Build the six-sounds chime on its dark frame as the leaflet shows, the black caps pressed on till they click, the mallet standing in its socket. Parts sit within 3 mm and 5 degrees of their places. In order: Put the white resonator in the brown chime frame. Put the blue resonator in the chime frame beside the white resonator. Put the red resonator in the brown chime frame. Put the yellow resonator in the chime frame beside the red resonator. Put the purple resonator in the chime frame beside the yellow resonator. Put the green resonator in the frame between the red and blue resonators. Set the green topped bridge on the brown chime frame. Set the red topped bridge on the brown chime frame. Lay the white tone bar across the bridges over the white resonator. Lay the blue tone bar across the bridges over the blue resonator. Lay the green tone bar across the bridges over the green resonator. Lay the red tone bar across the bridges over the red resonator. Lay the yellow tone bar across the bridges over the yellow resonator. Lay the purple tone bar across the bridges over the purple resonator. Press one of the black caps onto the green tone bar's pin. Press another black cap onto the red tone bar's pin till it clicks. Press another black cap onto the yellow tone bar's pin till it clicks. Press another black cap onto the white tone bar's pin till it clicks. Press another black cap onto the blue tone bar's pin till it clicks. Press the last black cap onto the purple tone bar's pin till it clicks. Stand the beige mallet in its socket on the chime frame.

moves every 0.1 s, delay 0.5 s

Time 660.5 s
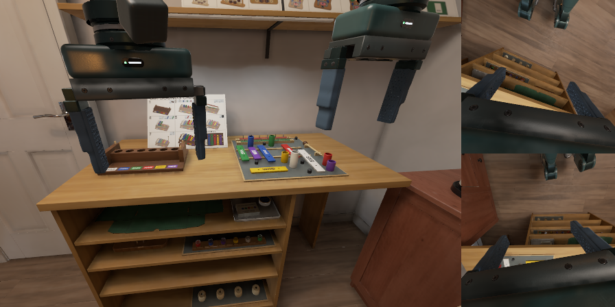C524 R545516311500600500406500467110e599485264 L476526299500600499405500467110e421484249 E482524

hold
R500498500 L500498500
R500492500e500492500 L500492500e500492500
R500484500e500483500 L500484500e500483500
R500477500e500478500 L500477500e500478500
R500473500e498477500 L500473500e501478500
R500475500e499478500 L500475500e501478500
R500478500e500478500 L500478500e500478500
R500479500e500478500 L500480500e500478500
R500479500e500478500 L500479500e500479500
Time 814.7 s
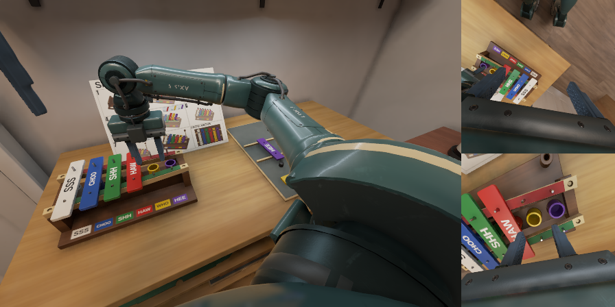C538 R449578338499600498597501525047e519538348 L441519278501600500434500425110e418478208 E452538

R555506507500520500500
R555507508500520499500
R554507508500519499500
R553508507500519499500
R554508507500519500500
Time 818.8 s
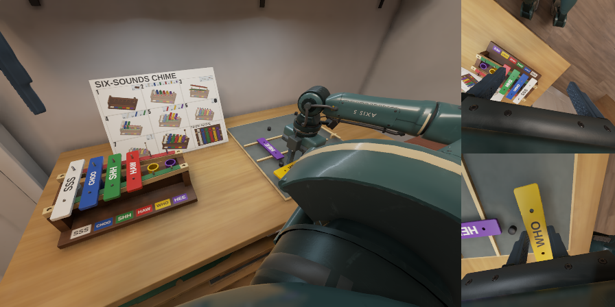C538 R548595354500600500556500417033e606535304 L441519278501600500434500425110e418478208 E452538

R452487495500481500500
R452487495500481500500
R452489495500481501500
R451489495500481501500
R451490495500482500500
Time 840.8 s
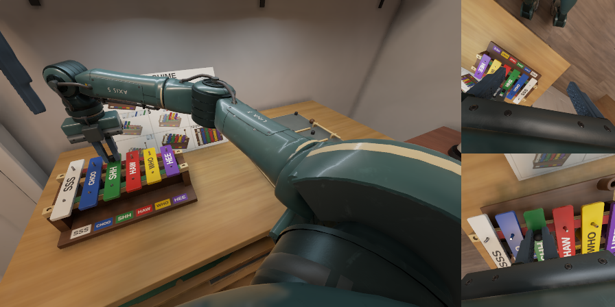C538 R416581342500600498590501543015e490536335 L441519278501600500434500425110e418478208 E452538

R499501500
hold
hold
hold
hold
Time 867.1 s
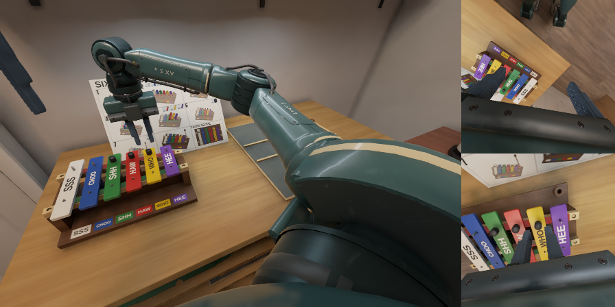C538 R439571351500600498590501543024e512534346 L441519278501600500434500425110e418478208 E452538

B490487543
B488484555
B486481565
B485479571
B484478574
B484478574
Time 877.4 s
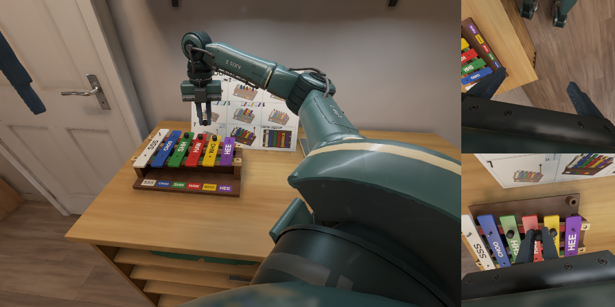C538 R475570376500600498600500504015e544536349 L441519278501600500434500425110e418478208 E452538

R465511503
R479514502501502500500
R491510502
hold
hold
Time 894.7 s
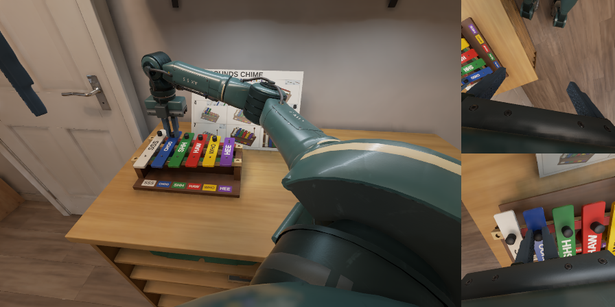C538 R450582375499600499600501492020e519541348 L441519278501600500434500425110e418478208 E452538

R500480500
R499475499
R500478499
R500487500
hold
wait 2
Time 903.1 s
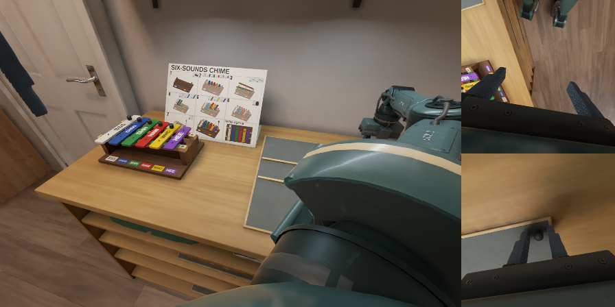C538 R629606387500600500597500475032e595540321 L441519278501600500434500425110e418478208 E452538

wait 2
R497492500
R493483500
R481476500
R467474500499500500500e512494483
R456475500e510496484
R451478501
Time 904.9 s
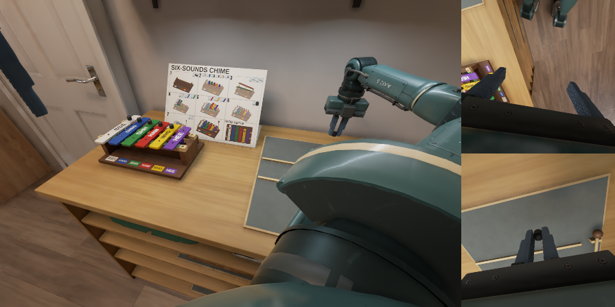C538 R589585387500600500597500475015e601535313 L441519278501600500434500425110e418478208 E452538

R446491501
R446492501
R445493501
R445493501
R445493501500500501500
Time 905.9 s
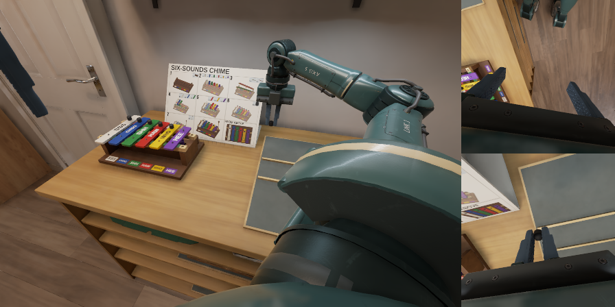C538 R531575386500600499597500475015e581538334 L441519278501600500434500425110e418478208 E452538

R445497501
R445498501e454496510
R445499500e453494506 Le499500500
R446500500
R447503501
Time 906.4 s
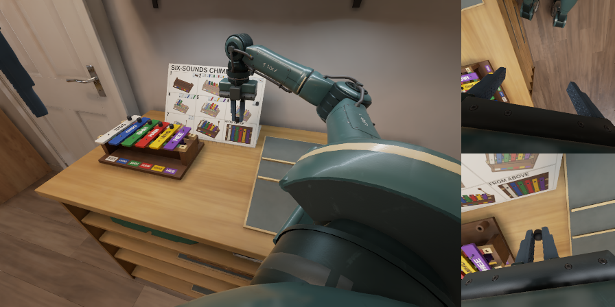C538 R502572386500600499597500475015e560540345 L441519278501600500434500425110e418478208 E452538

R452505501
R465510500
R479513500
R491510501
hold
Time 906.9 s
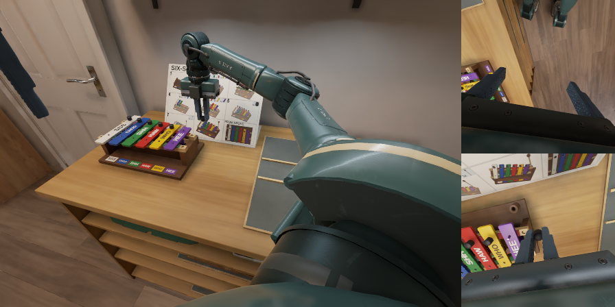C538 R472571386500600498597500475015e534538349 L441520278501600500434500425110e418478208 E452538

hold
hold
R500502500
R500504500500500501500
R500505500
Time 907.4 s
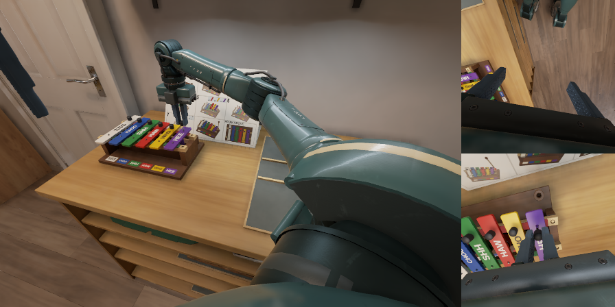C538 R456576386499600498597500475015e518538348 L441520278501600500434500425110e418478208 E452538

R500506501
R500506501
R500506500
R500506500
R500506500
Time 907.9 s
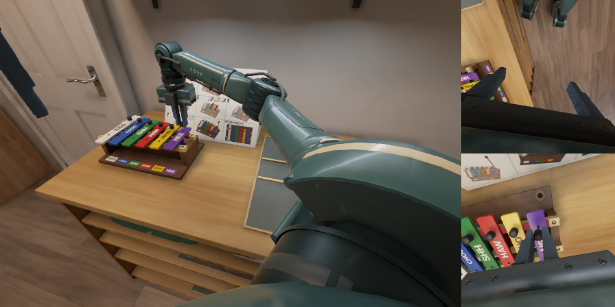C538 R456577386499600499597501475015e519539348 L441520278501600500434500425110e418478208 E452538

R499505500
hold
hold
hold
R500501499
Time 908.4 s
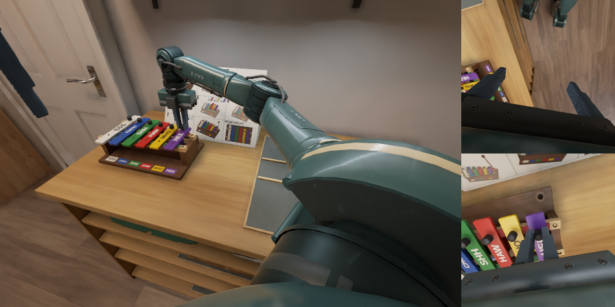C538 R456580386498600499597501475015e519540348 L441520278501600500434500425110e418478208 E452538

R500503499
R500505500
R500506500
R500508500
R500510500
R500511500
R500501501500500500500
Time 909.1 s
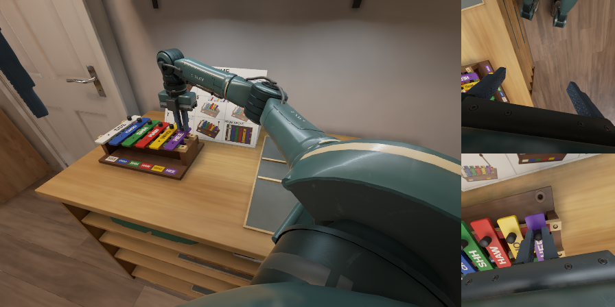C538 R456581386498600499597501475015e519541348 L441520278501600500434500425110e418478208 E452538

R500501500
hold
R499500500500500500500
hold
hold
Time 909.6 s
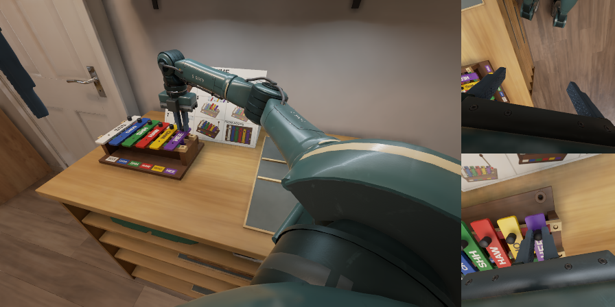C538 R456582387498600499597502475015e519542348 L441520278501600500434500425110e418478208 E452538

R499500500500500500510
R499500500500500500509
hold
hold
R501500500
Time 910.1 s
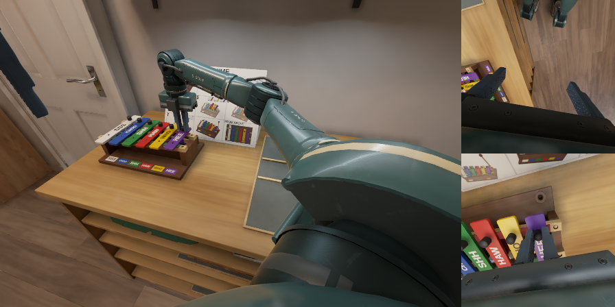C538 R456582386498600499597502475015e520541348 L441520278501600500434500425110e418478208 E452538

hold
hold
hold
R500491500
R503481499499500500503
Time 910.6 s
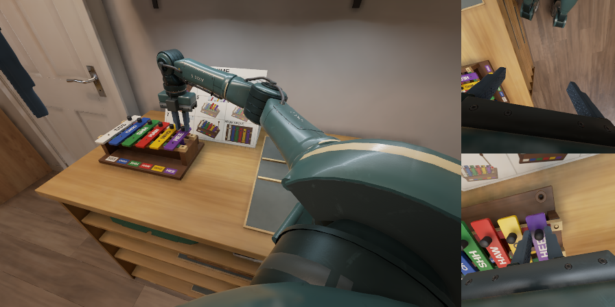C538 R456582386498600499597502475024e519541348 L441520278501600500434500425110e418478208 E452538

R515475495498500500500
R531476492496500501500
R544482490495500501500e543494504
R550488488494500501500e553496500
R553494486493500502500e553500498
R554497485493500502500e553502494
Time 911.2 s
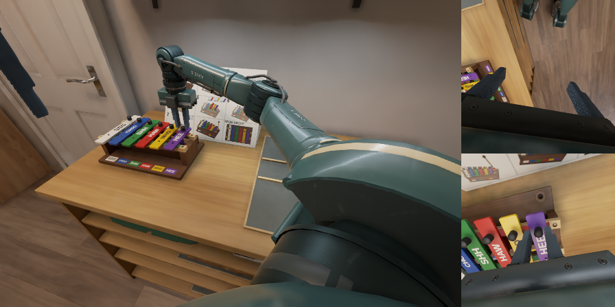C538 R456578386498600498597501475026e519540348 L441520278501600500434500425110e418478208 E452538

R553499486493500501500e549503491
R553500486493500501500
R554502486493500501500
R554503486493500501500
R553503486493500502500
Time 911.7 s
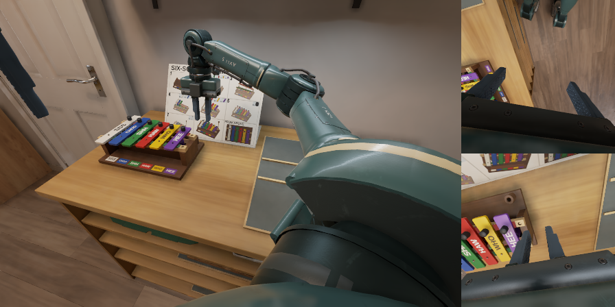C538 R478569381496599490597502475027e542537349 L441520278501600500434500425110e418478208 E452538

R553503486493500502500
R553504486493500501500
R553505486493500501500
R553506486493500501500
R552506486493500501500
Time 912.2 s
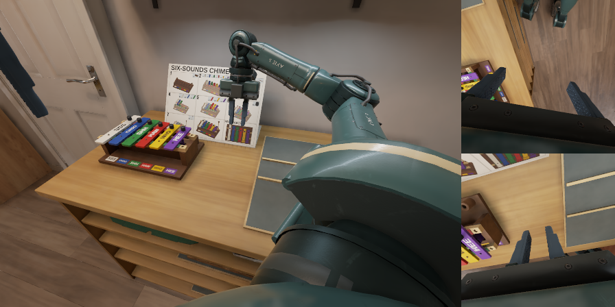C538 R507569374493598479597501475027e567539342 L441520278501600500434500425110e418478208 E452538

R552506486493500501500
R553507486494500502500e523489472
R553508486494500502500e519481473
R553509486494500501500e514475476
R552509487494499501500e508471480
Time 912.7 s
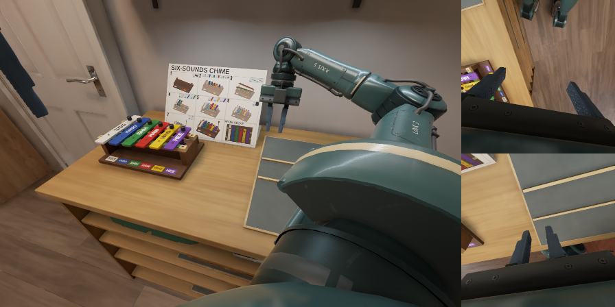C538 R535572367490594467597501475027e587537329 L441520278501600500434500425110e418478208 E452538

R551509487494500501500e504471483
R552510486494500501500e499471489
R552511486494500501500e496476495
R552512487494500501500e494484501
R550513487494500501500
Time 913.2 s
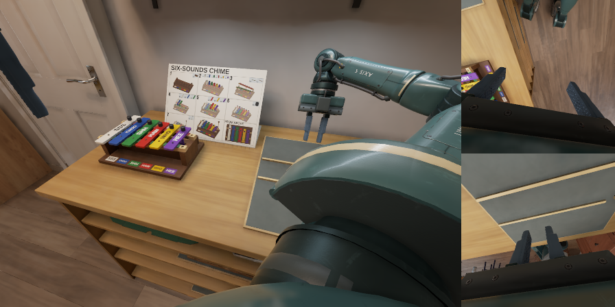C538 R563576360488589457597501475027e599529315 L441520278501600500434500425110e418478208 E452538

R550515487494499501500
R549518487494499501500
R545521488495500501500
R539524490496500501500
R527525493497499500500
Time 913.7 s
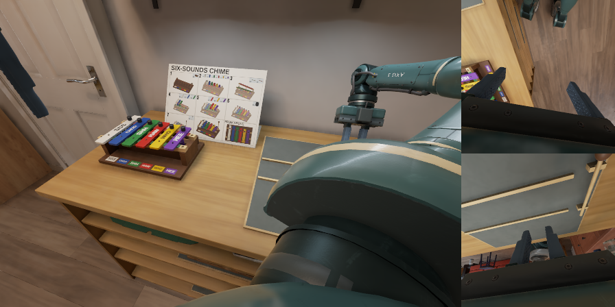C538 R590582353486583447597500474027e598516310 L441520278501600500434500425110e418478208 E452538

R514522497
R505514500
R501505500
hold
hold
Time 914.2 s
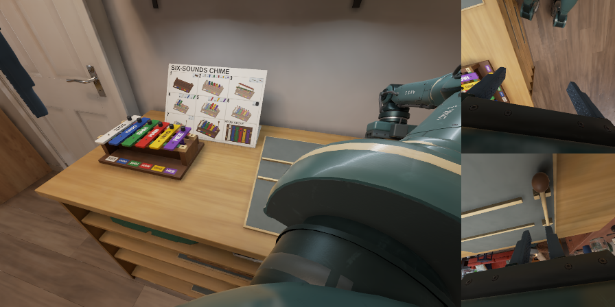C538 R615592347483577439597501474027e597523316 L441520278501600500434500425110e418478208 E452538

R498504500499500500500
R497508499
R498512499
R499513499
R500512500
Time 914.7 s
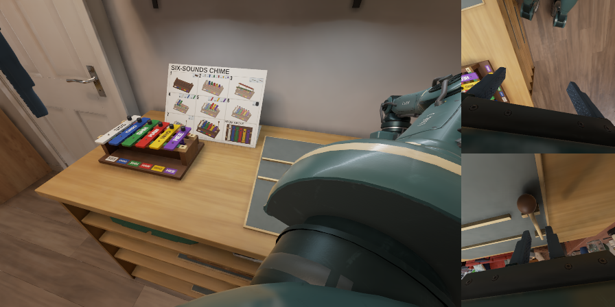C538 R619598346484577438597500475027e596528319 L441520278501600500434500425110e418478208 E452538

R500509500
R500505500
hold
hold
R500500500500500500473
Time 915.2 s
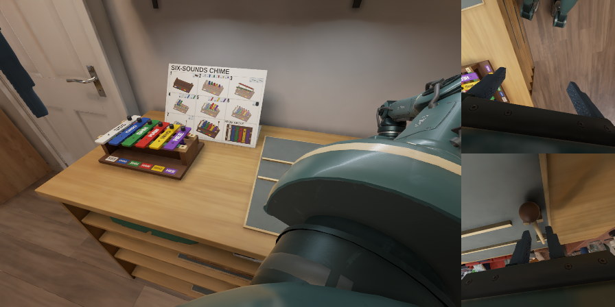C538 R618602346484576437597500475027e595529320 L441520278501600500434500425110e418478208 E452538

hold
hold
hold
hold
hold
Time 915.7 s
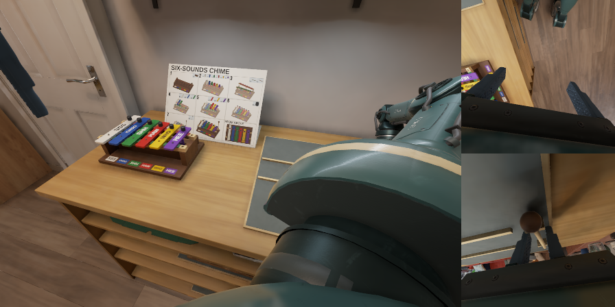C538 R618605346484576437597500475027e594531321 L441520278501600500434500425110e418478208 E452538

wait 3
Re504504496
hold
Re504504495
R500494500
R498484501501501500500
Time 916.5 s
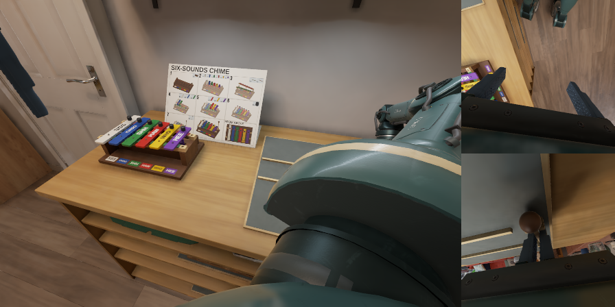C538 R618605346484576437597500475007e594531321 L441520278501600500434500425110e418478208 E452538

R488477504503502499500
R474473509507503498500
R462473514510504497500
R454476517512505497500
R450480518513506496500
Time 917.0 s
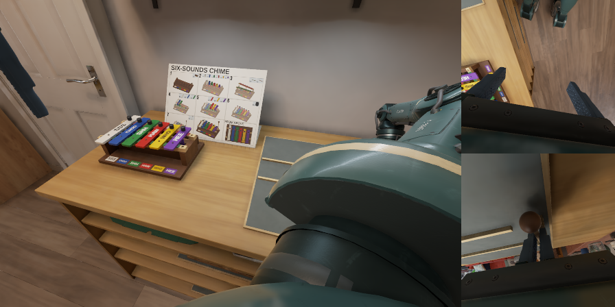C538 R618603346484576437597500475007e596532319 L441520278501600500434500425110e418478208 E452538

R449483519514506496500
R448485519514506495500
R448486520514507495500e501494494
R447487520513507495500
R448488520513506495500
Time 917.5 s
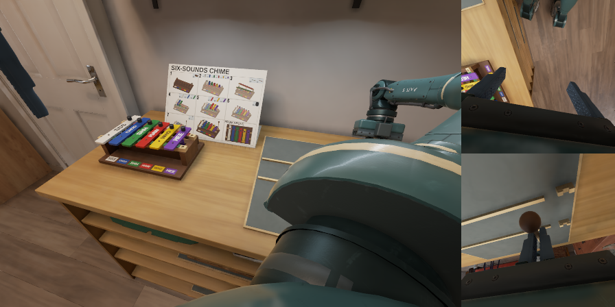C538 R601590352485586452595499469007e601521309 L441520278501600500434500425110e418478208 E452538

R448488520513506494500
R448488520514506493500
R448489520513506493500e490505521
R448490520513506493500e488512527
R448490520513506493500
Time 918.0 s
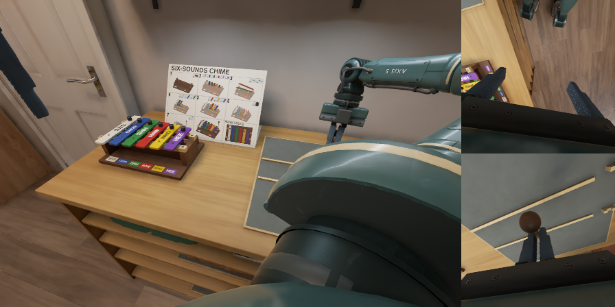C538 R576582361489596474591499459007e601515304 L441520278501600500434500425110e418478208 E452538

R447490519513506492500
R451491518511505492500e474545544
R458493516510505493500e467563544
R464494514509505494500e459567540
R470496511507504495500e462542529
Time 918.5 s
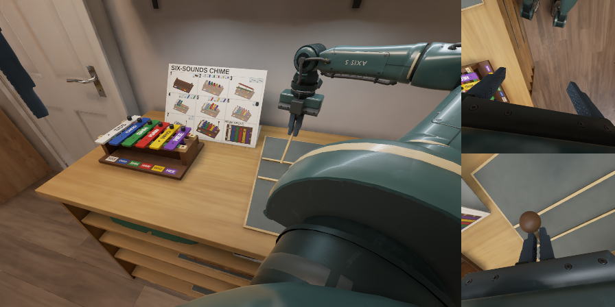C538 R546575371502600501586499448007e596516314 L441520278501600500434500425110e418478208 E452538

R476495508506503496500e473511518
R482495506505502496500e482495512
R484497506504502497500e484493510
R484497506503502497500e485493509
R484497506504502497500e483494509
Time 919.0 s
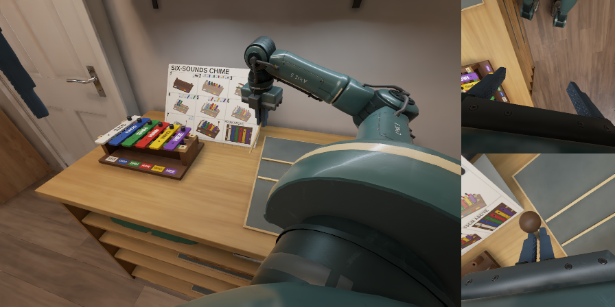C538 R523572379515597518580499440007e580541335 L441520278501600500434500425110e418478208 E452538

R475496509506502495500e474489511 Le500500501
R462495514508504493500e459483515 Le500500499
R452492517511505491500e445479516
R450492518512506489500e439480512
R449492518511506489500e435481506
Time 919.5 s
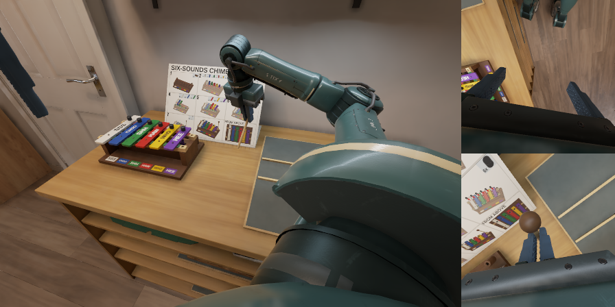C538 R513570383522594525577499437007e568542342 L441520278501600500434500425110e418478208 E452538

R448494517511506489500e429483500
R448497516511505489500e427482492
R450500516510505489500e424484483
R459504514508504491500e431494480
R471510509506502494500e452505483
